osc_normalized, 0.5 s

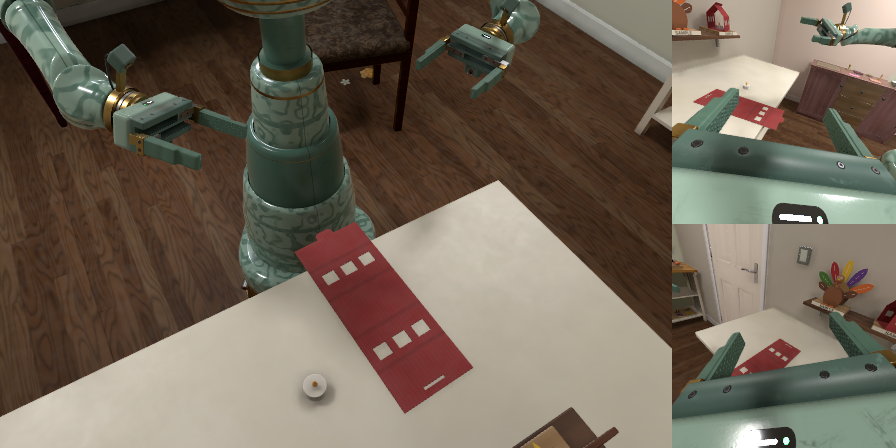R 451 -248 1131, 72 69 -7, 66 -65 38, 110. L 360 188 1047, 36 -93 -7, -93 -36 -2, 110. Base. Camera 959 -299 1594, -55 24 -80, 41 91 0

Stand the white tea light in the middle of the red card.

[0.000, 0.000, 0.000, 0.000, 0.000, 0.000, -1.00, 0.000, 0.000, 0.000, 0.000, 0.000, 0.000, -1.00, 0.489, -0.254, 0.030]
